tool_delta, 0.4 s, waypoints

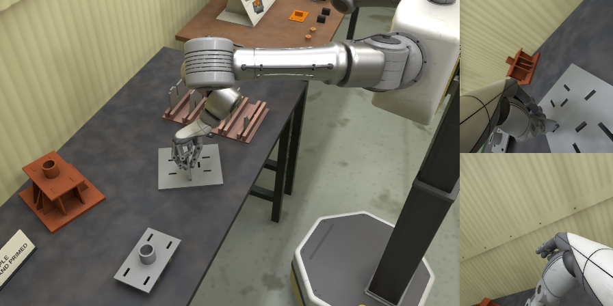R 29 534 1389, -61 46 -64, -75 -10 65, 104, tips 9 -10 133, 25 112 135, 7 113 135, -11 113 131. L -127 969 924, -1 93 -36, 99 6 12, 1, tips 17 -40 134, 27 -56 136, 7 -58 135, -11 -46 60. Camera 1037, 0 71 71, 100 0 0

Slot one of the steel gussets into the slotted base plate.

R500500499500500500500 L503502503500499498499t502483493i497509496m499507497r500500500
